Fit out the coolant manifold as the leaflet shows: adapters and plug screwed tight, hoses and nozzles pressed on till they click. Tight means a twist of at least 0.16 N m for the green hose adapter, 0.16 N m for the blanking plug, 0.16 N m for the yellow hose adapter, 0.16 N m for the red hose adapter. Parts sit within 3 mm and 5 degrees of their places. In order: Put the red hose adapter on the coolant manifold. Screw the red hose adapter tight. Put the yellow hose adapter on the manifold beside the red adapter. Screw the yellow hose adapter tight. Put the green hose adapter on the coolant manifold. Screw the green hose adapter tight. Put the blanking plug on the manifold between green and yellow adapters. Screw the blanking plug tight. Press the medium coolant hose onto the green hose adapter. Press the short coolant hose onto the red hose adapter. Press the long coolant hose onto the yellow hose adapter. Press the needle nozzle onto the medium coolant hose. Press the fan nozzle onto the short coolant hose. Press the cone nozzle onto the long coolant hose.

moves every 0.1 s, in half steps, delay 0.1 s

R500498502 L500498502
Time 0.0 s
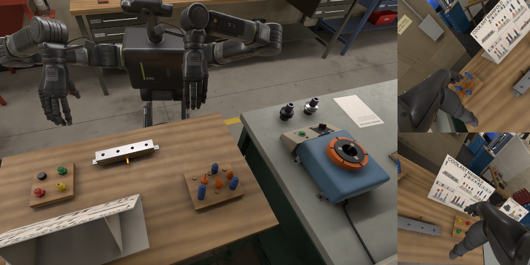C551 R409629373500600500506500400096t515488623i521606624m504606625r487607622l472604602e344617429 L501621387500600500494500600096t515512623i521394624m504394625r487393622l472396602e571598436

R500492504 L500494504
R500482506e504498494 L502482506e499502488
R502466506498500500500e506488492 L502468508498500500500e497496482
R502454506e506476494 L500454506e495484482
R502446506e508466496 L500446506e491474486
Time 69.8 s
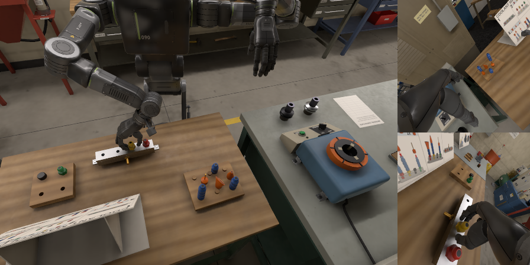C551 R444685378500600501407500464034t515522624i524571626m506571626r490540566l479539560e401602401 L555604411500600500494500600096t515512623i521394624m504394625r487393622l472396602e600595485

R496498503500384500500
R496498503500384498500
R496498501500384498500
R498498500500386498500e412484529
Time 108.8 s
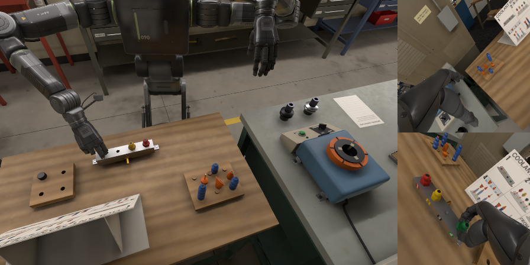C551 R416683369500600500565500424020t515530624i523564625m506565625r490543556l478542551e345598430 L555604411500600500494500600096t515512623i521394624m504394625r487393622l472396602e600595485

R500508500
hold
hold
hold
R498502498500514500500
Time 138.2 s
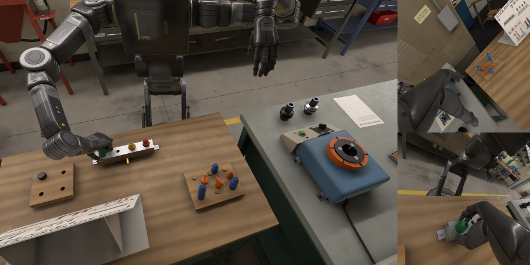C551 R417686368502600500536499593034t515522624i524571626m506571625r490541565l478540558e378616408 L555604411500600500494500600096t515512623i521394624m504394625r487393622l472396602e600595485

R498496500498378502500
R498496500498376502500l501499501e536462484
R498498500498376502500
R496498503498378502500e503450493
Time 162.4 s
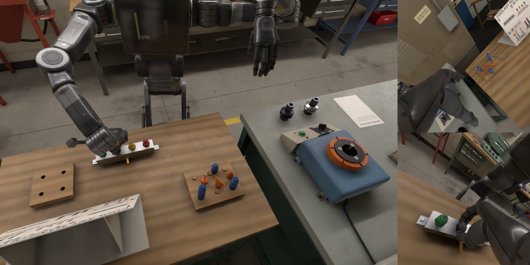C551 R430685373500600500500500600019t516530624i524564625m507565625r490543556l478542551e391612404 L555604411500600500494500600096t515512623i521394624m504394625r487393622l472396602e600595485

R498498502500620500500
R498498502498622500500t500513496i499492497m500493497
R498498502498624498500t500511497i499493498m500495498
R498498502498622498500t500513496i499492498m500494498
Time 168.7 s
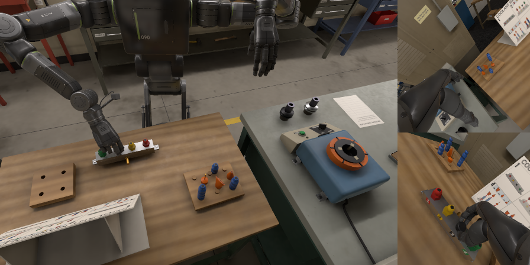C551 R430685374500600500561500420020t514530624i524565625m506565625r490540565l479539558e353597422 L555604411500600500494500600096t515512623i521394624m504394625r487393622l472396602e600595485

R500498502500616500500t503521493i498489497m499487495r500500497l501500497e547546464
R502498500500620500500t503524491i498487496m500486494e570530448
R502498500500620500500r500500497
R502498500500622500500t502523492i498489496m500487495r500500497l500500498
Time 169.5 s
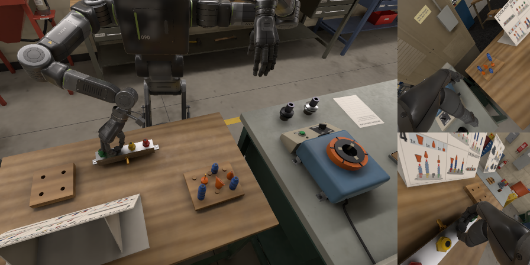C551 R430685373501600499422500437019t514530624i523564625m506563626r491540558l479539553e377614408 L555604411500600500494500600096t515512623i521394624m504394625r487393622l472396602e600595485

R500498500502620500500t502517495r500501499l500501499e584452469
R500498500502620500500t502516495i499493498m500491497e575448477
R500498498500620500500t502515496r500502499l500501499e562472483
R500498498500620498500i499494498m500492497
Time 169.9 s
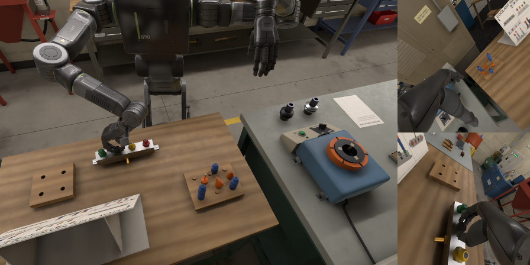C551 R430685373500600500401500513019t515530624i524564625m506564626r490541557l479541551e393607403 L555604411500600500494500600096t515512623i521394624m504394625r487393622l472396602e600595485

R500498498500620498500t502514496
R500498498500618498500t502513496
R498498498500618498500
R498498498500618498500
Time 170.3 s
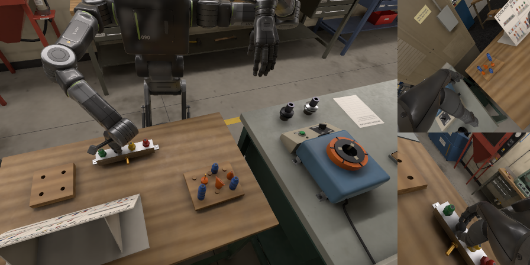C551 R430685373500600500442500581020t515530624i524565625m506564626r490542556l478541551e396610403 L555604411500600500494500600096t515512623i521394624m504394625r487393622l472396602e600595485

R498500498500620498500t501515496i498492498m500490496
R498498498500620498500t502516495
R496498499500620498500t501517495i498491498
R496498499500620498500m499490496
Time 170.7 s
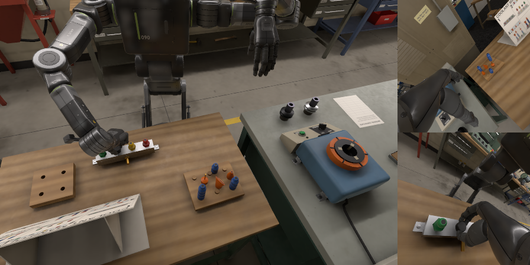C551 R430685373500600500518500598020t516530624i524565625m507564626r490542556l478541551e386614405 L555604411500600500494500600096t515512623i521394624m504394625r487393622l472396602e600595485

R496500501498620498500i499491497
R496500501498620498500t501516495
R496498501498620498500
R496498501500614498500
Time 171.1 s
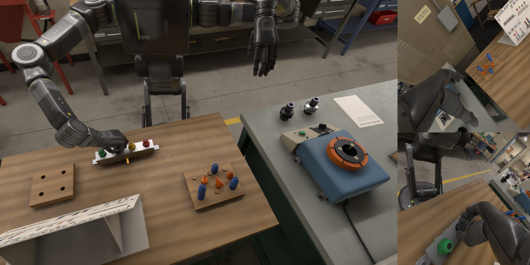C551 R430685373500600500584500554019t515530624i524565625m506564626r490542556l478541551e366615414 L555604411500600500494500600096t515512623i521394624m504394625r487393622l472396602e600595485

R496498503500594498500
R498498502498566498500
R498498500498536498500
Rt501515496i498493498m500491497
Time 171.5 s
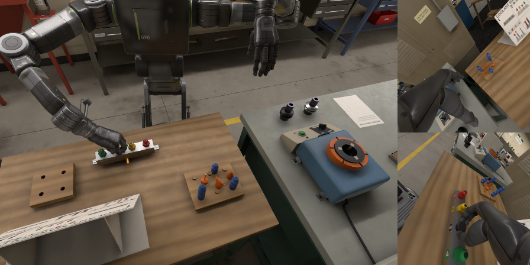C551 R430685373500600500600500493019t515530624i524565625m506564626r490542556l478541551e353611422 L555604411500600500494500600096t515512623i521394624m504394625r487393622l472396602e600595485

Rt501512496i498494498m500492497r500501499
Rt501514496i498493498
Rt501516495i499492498m499491496
R500498500t501508498i500496499m500495498
Rt500500501i501500500m501500500r500499500
R500498500500498502500t500499500i500501500m500501500
Rt500499500i499502500m500502500
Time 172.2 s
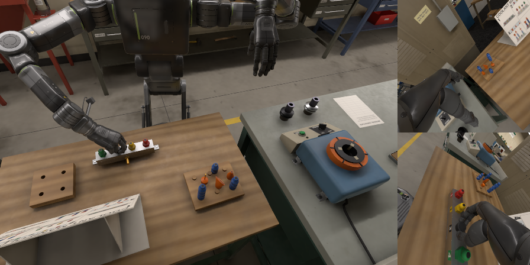C551 R430685373501600500599499487021t515529625i524565625m507564626r490543556l478541551e352611423 L555604411500600500494500600096t515512623i521394624m504394625r487393622l472396602e600595485

R500500502500494500500t500498499i499502500m500502500
R500498502500490500500t500498500i500503500m500503500
R498498502500466500500t500494500i500505500m500506500r500498502l500499501
R498500500500428500500t500495500i500503500r500499506l500498505
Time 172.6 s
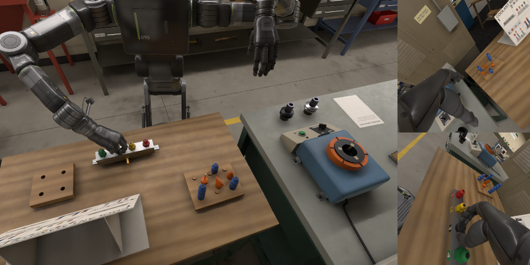C551 R430685373500600500600500490026t515526624i524568625m507567626r490542556l478541551e353611423 L555604411500600500494500600096t515512623i521394624m504394625r487393622l472396602e600595485

R500500498500400500500t500497500i500502500r500499505l500499504
R502498498500388500500l501499503
R502498500500384500500m500500499r500500502l501499505
R500498502500386502500r500500502
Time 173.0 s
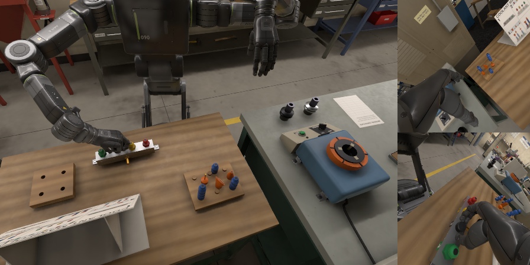C551 R430685373500600499588500547034t515522624i524571625m507572626r490541561l478540555e364615415 L555604411500600500494500600096t515512623i521394624m504394625r487393622l472396602e600595485

R500498502500384502500
R498498502498384502500r500500502
R498498502500384502500r500500502
R498496500498384502500e577480475
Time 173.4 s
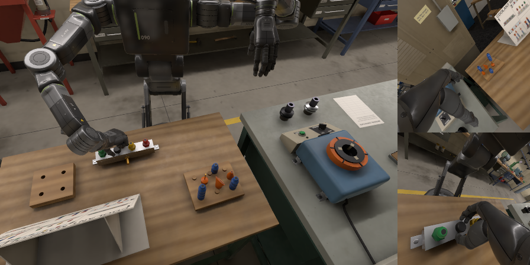C551 R430685373501600499531500595034t515522624i524571625m507572625r490541563l479539559e382615407 L555604411500600500494500600096t515512623i521394624m504394625r487393622l472396602e600595485

R498498500498386502500r500500502
R498498500498386502500
R498498502498386502500e534458488
R498498502498384502500
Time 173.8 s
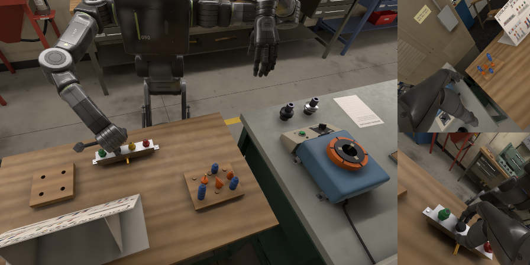C551 R430685373501600500455501589034t515522625i524571625m507572625r490541566l479539559e394612403 L555604411500600500494500600096t515512623i521394624m504394625r487393622l472396602e600595485

R498498502498386502500
R498500502500386502500
R496498503500386502500
R496498503500386500500
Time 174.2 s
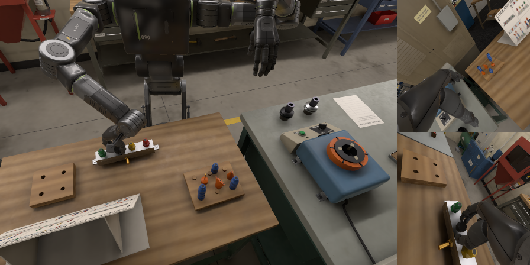C551 R431685373500600499405501532034t515522625i524571625m507572625r490541566l479539559e396604402 L555604411500600500494500600096t515512623i521394624m504394625r487393622l472396602e600595485

R498496502500388500500
R498496502500386500500
R498498502500388500500
R496500503500386500500e433472522
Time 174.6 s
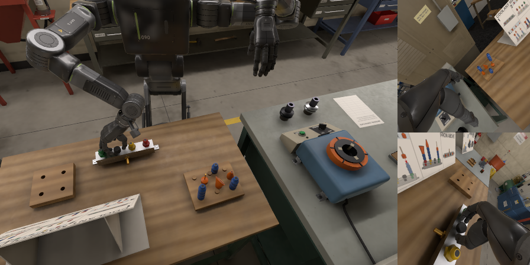C551 R431685373500600500410500456034t515522625i524571625m507571625r490541566l479539559e389596403 L555604411500600500494500600096t515512623i521394624m504394625r487393622l472396602e600595485

R496500503500386500500e412488531
R496498503498386498500e399502541
R496498501500388498500e391518553 Le502500500
R496498501500388498500e393534563
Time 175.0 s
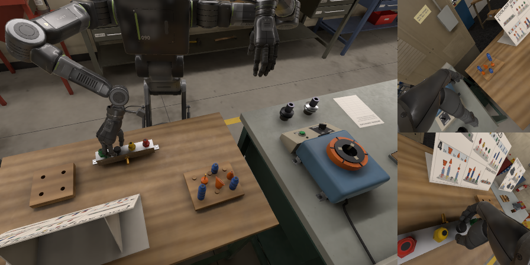C551 R430685373500600500467500406034t515522625i524571625m507572625r490541566l479539559e374593409 L555604411500600500494500600096t515512623i521394624m504394625r487393622l472396602e600595485

R496500499500386498500e405524563
R496500499498386498500
R495498497498398498500
R497496496500424498500e501456504
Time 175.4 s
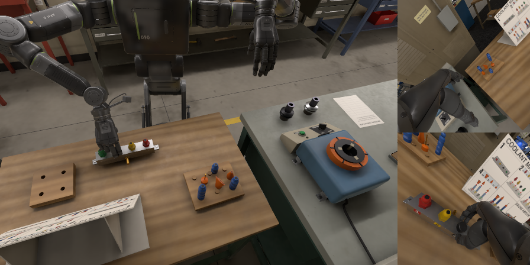C551 R430685374499600500543501410034t515522625i524571625m507572625r490541566l479539559e356595419 L555604411500600500494500600096t515512623i521394624m504394625r487393622l472396602e600595485

R499496494500452498500
R499498496500478498500
R498498498
hold
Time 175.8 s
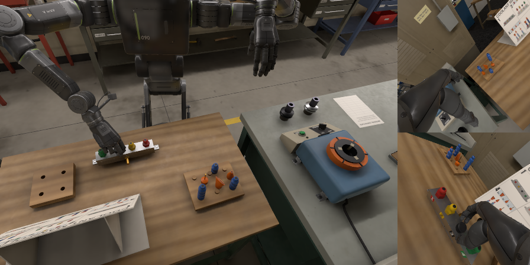C551 R430685373500600499574500432034t515522625i524571625m507572625r490541566l479539559e358588419 L555604411500600500494500600096t515512623i521394624m504394625r487393622l472396602e600595485

hold
Rt500503500i500498500m500498501e494506503
R496498501500502500500t500505500i500495500m500492501e491510506
Rt500505500m500495500e491512506
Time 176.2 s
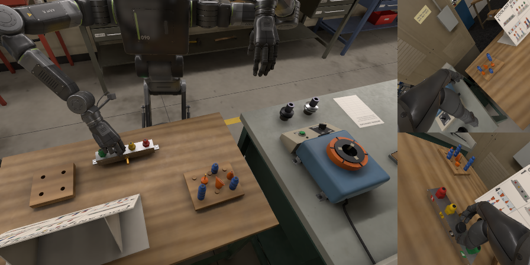C551 R430685373500600499574499432034t515523625i524571625m507571625r490541566l479539559e358588419 L555604411500600500494500600096t515512623i521394624m504394625r487393622l472396602e600595485

R498498500502504500500t500505500i500495500m500494500e491514506
R500498500502506500500t500505500i500495500m500499500e485522509
R498500502500512500500t500501500i500499500m500499500e482530511
R498500502500524500500t501515496i499494498m499493497r500500499l500501499e478544516
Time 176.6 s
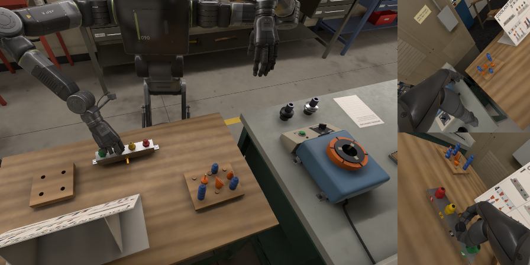C551 R430685373500600500572500430023t515528625i524565626m507565626r490541566l479539559e355591420 L555604411500600500494500600096t515512623i521394624m504394625r487393622l472396602e600595485

R498500502500544500500t503527489i498488495m499486493r500500497l501500497 Le498498502
R498500502500572500500t504530488i498486495m499485493
R500498502500598500500t504527489i498486495r500500497l501500497
R502498502500614500500t504526490r499500497l500500497e547544464
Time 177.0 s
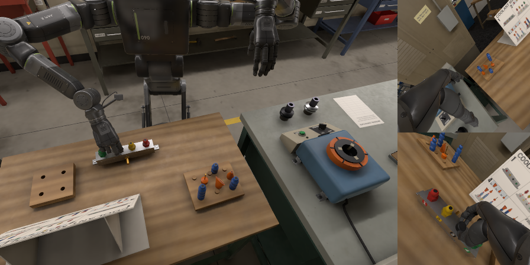C551 R430685374500600501550501413019t515531624i524565625m506564625r490541563l479539557e352601422 L555604411500600500494500600096t515512623i521394624m504394625r487393622l472396602e600595485

R502498500498620500500t503525491i497486496m499486495
R502498500498620502500t503523491r500500497l500500498e586528443
R502498500500620502500t503522492i498488497m500488496r500501497l500501498
R502498498500620502500t503520493i498489497m500489496
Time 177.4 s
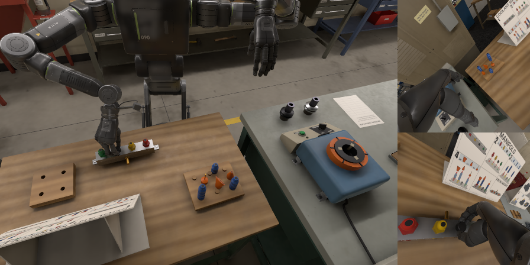C551 R430685374501600500474500403018t515531624i524565625m505564625r490540560l479539554e363609414 L555604411500600500494500600096t515512623i521394624m504394625r487393622l472396602e600595485

R502498500500620500500t503519494i499490497m500491496r500501497l500501498e595526460
R502500500502620500500t503517495i498492498e597494459
R502498500502620502500t503516495m500492497r500501498l500501499e593464462
R502498498502620502500t502515495m500493497l500501499e588450469
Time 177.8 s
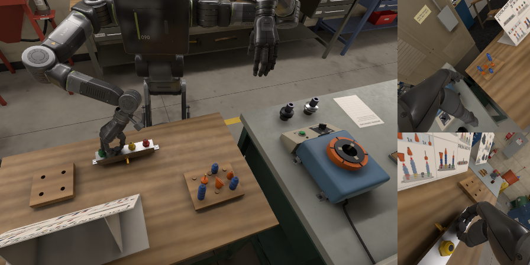C551 R430685373501600500412500452019t515530624i524564625m506563625r490542557l478540552e381613407 L555604411500600500494500600096t515512623i521394624m504394625r487393622l472396602e600595485

R500498498500620500500r499501499e577452477
R500498498500622500500t502517495i499491497m500492497l500501500e555478489
R500498498500620500500t503518495i499490497m500491497l500501500e539502493
R500498498502620498500t503519494m500490496r500501500e524512496
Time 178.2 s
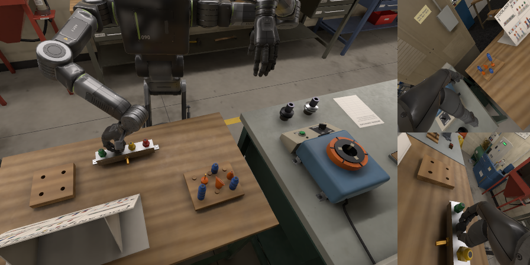C551 R430685373500600499405500530019t515530624i523565625m506564625r490542556l478541551e395606402 L555604411500600500494500600096t515512623i521394624m504394625r487393622l472396602e600595485

R499498496500620498500
R497498496500620498500
R498498498498620498500
R498498498498620498500
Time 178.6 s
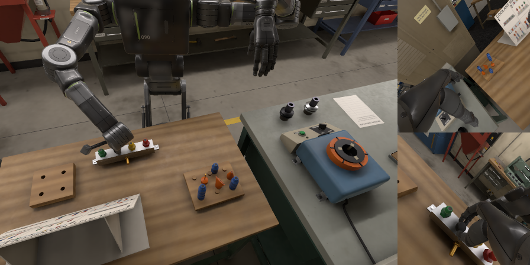C551 R430685373500600500457499590019t515530624i524565625m506564625r490543556l478542551e396609402 L555604411500600500494500600096t515512623i521394624m504394625r487393622l472396602e600595485

R496498499500620498500
R496498499500618498500
R496498499500620500500
R496498501498620500500t502517494m500491496
